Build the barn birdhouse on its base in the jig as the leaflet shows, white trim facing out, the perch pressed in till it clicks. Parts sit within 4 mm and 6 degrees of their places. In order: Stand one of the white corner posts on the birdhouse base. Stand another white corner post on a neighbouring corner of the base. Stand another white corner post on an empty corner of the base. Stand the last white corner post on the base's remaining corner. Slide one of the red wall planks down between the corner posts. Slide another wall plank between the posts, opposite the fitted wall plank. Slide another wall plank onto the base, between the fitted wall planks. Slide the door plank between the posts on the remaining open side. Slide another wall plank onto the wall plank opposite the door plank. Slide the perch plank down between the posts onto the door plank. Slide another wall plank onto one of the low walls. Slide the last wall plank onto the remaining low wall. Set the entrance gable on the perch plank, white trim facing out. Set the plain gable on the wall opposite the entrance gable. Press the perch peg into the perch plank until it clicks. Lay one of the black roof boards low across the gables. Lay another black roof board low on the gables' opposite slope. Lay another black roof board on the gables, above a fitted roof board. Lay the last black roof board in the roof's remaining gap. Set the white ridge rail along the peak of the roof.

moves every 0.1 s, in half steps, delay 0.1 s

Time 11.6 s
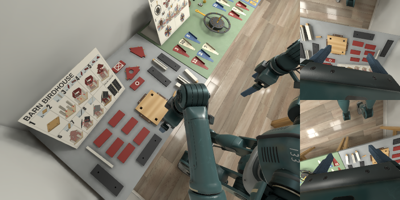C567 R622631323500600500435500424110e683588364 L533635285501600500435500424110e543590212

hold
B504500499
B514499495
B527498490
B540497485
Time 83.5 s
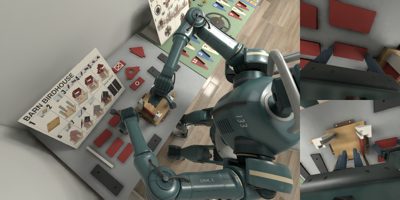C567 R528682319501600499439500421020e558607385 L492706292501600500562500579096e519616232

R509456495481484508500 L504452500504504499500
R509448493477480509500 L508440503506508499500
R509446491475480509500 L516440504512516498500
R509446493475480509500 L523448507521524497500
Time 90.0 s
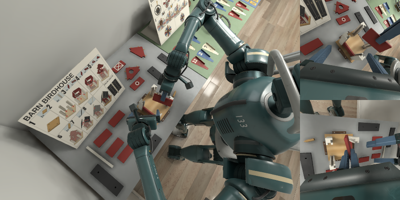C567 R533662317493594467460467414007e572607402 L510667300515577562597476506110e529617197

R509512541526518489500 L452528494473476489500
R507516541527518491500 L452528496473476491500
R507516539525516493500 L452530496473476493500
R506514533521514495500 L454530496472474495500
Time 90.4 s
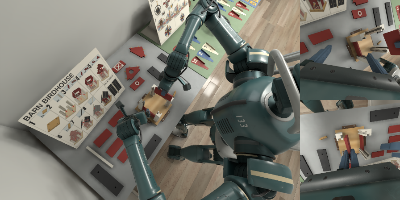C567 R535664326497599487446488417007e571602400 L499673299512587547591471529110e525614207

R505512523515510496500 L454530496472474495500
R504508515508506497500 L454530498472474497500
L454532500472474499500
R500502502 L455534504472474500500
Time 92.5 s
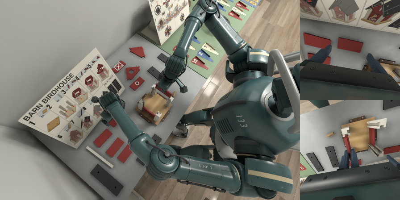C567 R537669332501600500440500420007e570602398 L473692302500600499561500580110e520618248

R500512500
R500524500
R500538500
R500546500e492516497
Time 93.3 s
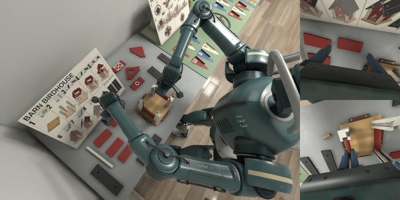C567 R537683332501600500440501420007e567608397 L473692302500600499561500580110e520618248

R500548500
R502540500
R500530500
R500520500
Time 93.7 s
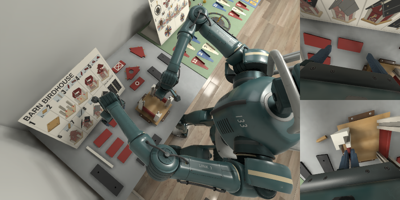C567 R537693332501600500440501420007e565613397 L473692302500600499561500580110e520618248

R500510500
R500504500
R500502500
hold
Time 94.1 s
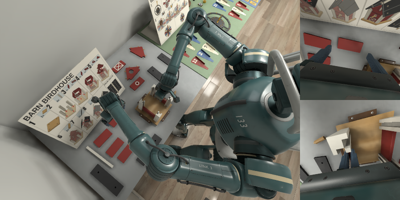C567 R537696332501600500440501420007e565615396 L473692302500600499561500580110e520618248

hold
R500502500498500500513
hold
hold
hold
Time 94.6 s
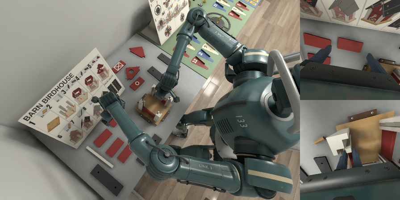C567 R537696332501600500440500420020e565615397 L473692302500600499561500580110e521618248

R500494500
R500486500
R500476500
R500468500
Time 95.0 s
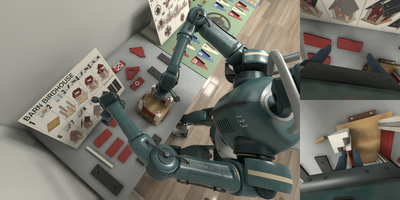C567 R537694332501600499440500420020e565614397 L473692302500600499561500580110e521618248

R500468500
R500474500
R500482500e502484498
R500488500
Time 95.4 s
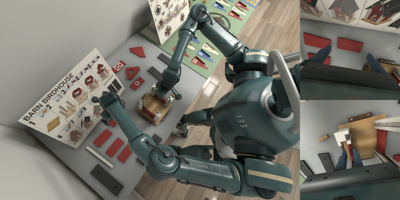C567 R537688332501600499440500420020e567611398 L473692302500600499561500580110e521618248

hold
R500498500
hold
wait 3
L500512500
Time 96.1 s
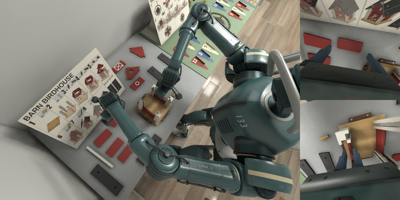C567 R537687332501600499440500420020e567610397 L473692302500600499561500580110e521618248

L500524500
L500540500
L500546500
L500542500
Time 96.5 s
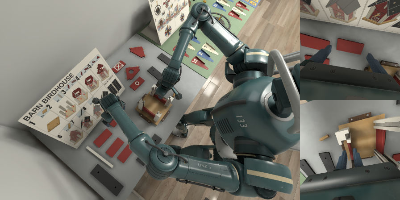C567 R537687332501600499440500420020e567610397 L473697302501600499561500580110e520621249

L498532500
L500522500
L500514500
L500510500
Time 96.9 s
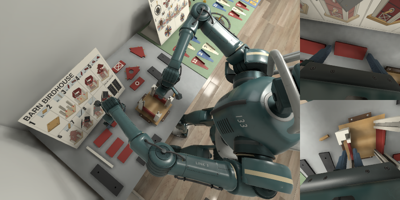C567 R537687332501600499440500420020e567610397 L473705302500600499561500580110e521625250

hold
hold
L500500500500500500460
L500500500500500500460
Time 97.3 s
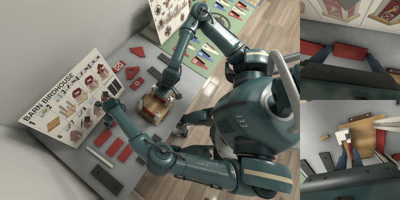C567 R537687332501600499440500420020e567610397 L473706302500600499561500580110e521626250

L500500500500500500460
L500500500500500500460
L500500500500500500490
L500500500500500500490
L500500500500500500490
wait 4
R505480505497508496508 L500486500
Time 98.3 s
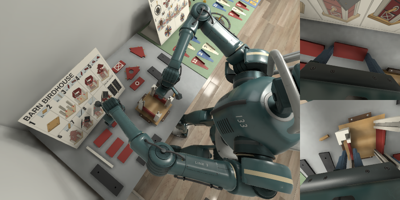C567 R537687332501600499440500420020e567610397 L473706302500600499561500579096e521626250

R511460509493518491500 L500472500
R513450512491526489500 L504456500502500500500
R513448512490530487500 L508444499e499456478
R509452509488532484500 L523428495506504503500e500432456
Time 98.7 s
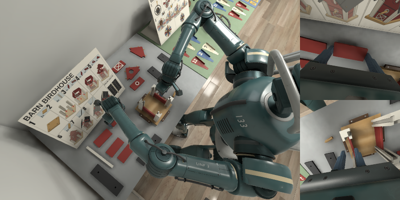C567 R539680334506600495430500428028e571608401 L473701302500600500561500579096e520623248

R507462509488532482500 L539420491511506505500
R505470505490532481500 L552420488515508508500
R502474502492530481500 L556422489515508508500
R500482500492530481500 L563428494517510510500
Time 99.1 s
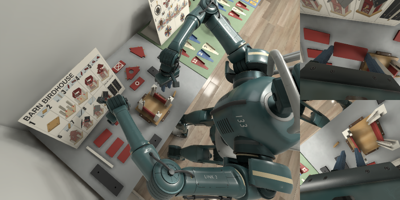C567 R540671336516597484415505447028e575607404 L481684300496600508564497577096e521607235

R498486500492532481500 L571436499516512514500
R496490500493532479500 L576444501516512516500
R496490498493530479500e500500500 L580450506518512516500
R496492498495530479500 L585458513518510516500
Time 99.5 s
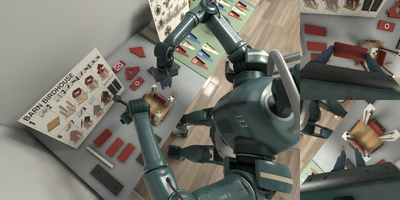C567 R540667336525593474407517469028e576608405 L496669300486597521570495571096e526596220

R495490495497530479500 L589466515516510516500
R494490497495530477500 L590476519514510516500
R494490497495530477500 L588484523512508514500e517466506
R492488497497528475500 L576492522510508513500e512470518
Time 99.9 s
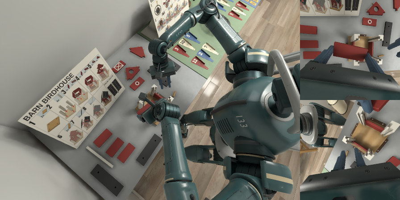C567 R538665335533587463406532490028e575608405 L515661303476591534576496565096e531588213

R493488495499528476500 L560498520507506511500e505480523
R489486493499528476500 L539500513503504506500e502488518
R489484495499528476500 L521502507502504502500e502494512
R487482494499526474500 L510500503e500498504
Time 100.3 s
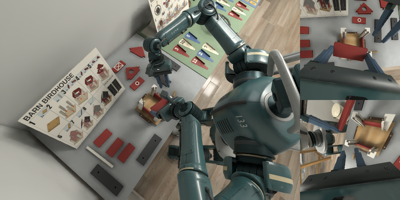C567 R537662334540579454413549510028e574609404 L529660307470586540579499561096e533583218

R485482492500526472500
R483482488500526472500
R482482486500524472500
R480482479501524472500
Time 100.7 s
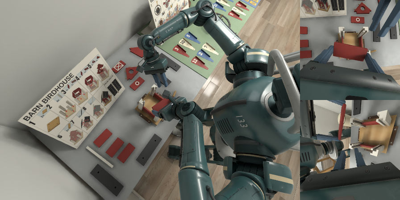C567 R533658332545570445429566526028e571609402 L530660308470586541580499560096e532583218

R479484475501524472500
R476488465502522470500
R475492459500520470500
R477496459499518474500
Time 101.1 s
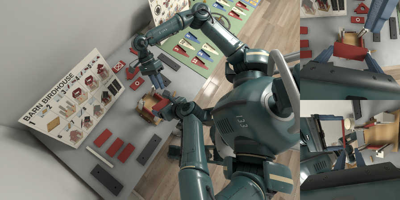C567 R528655326549560437452579538028e566610397 L530660308470586541580499560096e532583218

R482498464500514480500e475502471
R489500472501508488500
R494498483501504494500 L500500500
R497500494
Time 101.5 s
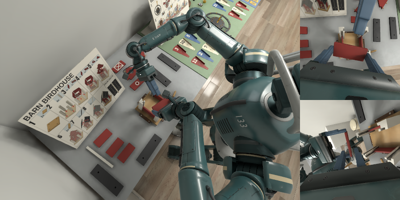C567 R524654319552553432469585542028e561611391 L530660308470586541580499560096e533583218

R498500498498502500500
hold
R500500500500500500500
hold
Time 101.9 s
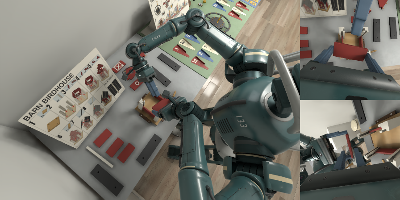C567 R524654318551551431470586542028e561612390 L530660308470586541580499560096e533583218

hold
R509510489
R521518476500500498500
R524522471
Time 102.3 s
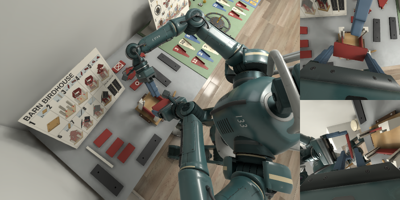C567 R525655317552552432470586542028e560612390 L530660308470586541580499560096e533583218

R522522470
R519518476
R512512483
R507506491
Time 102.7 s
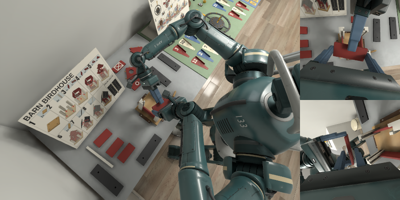C567 R530659310552551432471586542028e560614391 L530660308470586541580499560096e533583218

R505504495
hold
hold
R500500500500500500472
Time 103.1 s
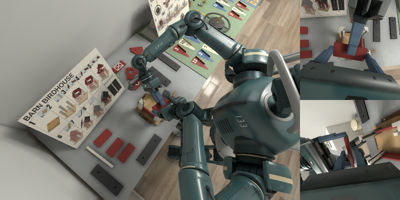C567 R531660309552551432471586542028e560614391 L530660308470586541580499560096e533583218

hold
hold
hold
hold
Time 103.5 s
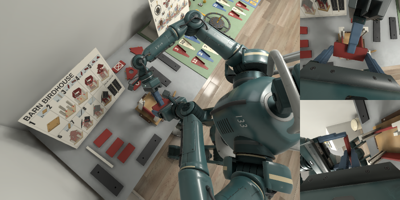C567 R531660309552551432471586542007e560614391 L530660308470586541580499560096e533583218

hold
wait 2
L500500500500500502514
hold
hold
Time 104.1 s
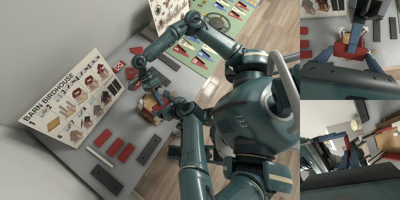C567 R531660309552551432471586542007e560614391 L530660308470586541580499560103e533583218

hold
L502492496
L507480491
L510452485
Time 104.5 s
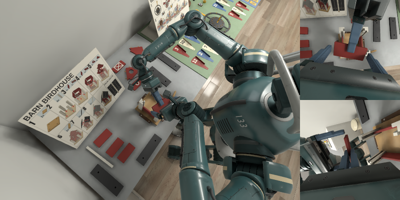C567 R531660309552551432471586542007e560614391 L530659307470586541580500560110e533582218

L510420483
R498500504503500504500 L509410489e536468466
R495500509509500511500 L504422497e529474477
R492500515516498518500 L500444500e518486488
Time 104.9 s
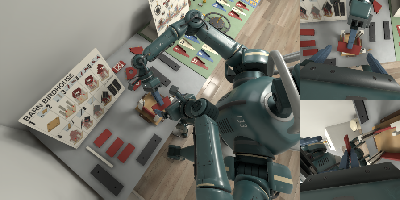C567 R530660310551554433469584544007e560614391 L532643305469586541580500560110e539577211

R489502521521496523500 L500466500
R487502523525494525500 L500482500
R489502525527494526500
R487502525529494526500
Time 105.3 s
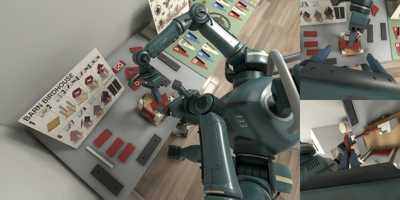C567 R528661314542572445454569555007e562606391 L533636305470586541580499560110e542575209

R485502524529492526500e508452487
R483502524527492526500e508454485
R481502526527492526500
R481504526527490526500
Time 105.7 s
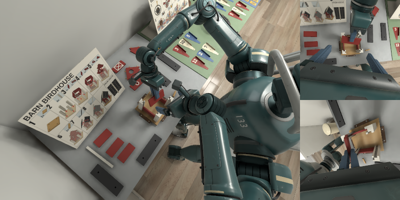C567 R525661320528589464439546564007e564596388 L532636305470586541580499560110e542575209

R483506526525488525500
R482510528525488525500
R482514528527488524500
R483518526526490521500
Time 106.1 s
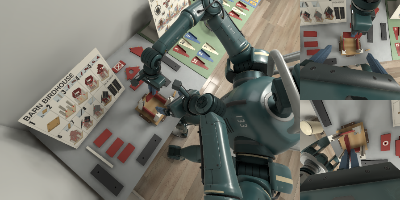C567 R520663326513598484426520565007e565590385 L532636305470586541580499560110e542575209

R483522522520492517500
R486520514515492512500
R491512511509496507500
R495506505505498505500
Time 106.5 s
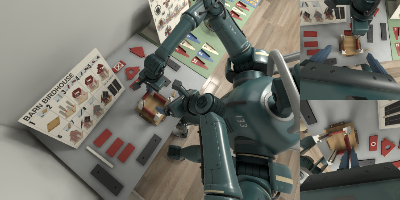C567 R517667330502600499421502561007e565587382 L532636305470586541580499560110e542575209

hold
R500500500500500500500
R500500500
hold
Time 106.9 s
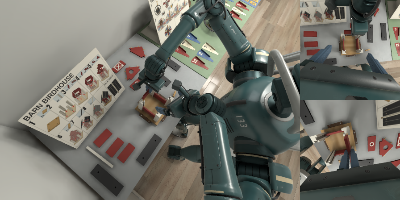C567 R517668331501600500421500561007e565586381 L532636305470586541580499560110e542575209

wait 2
R500504498
R500508498
R500512500
R500512500
